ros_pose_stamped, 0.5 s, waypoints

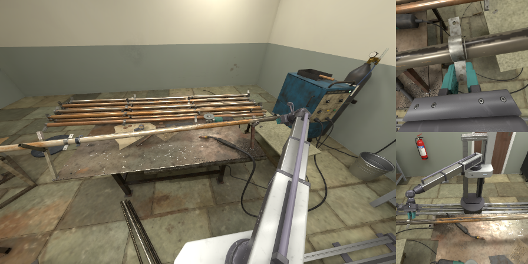R 755 -563 192, 69 3 -72, 4 -100 0, 19. Camera 40 158 746, 77 -11 -63, -14 -99 0
pose: {position: {x: 0.7551, y: -0.5632, z: 0.1918}, orientation: {x: -0.928, y: -0.020, z: -0.372, w: 0.009}}
gripper: {position: 0.0193}

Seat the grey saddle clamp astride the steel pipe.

pose: {position: {x: 0.7538, y: -0.5626, z: 0.1819}, orientation: {x: -0.944, y: -0.017, z: -0.330, w: 0.007}}
gripper: {position: 0.0001}
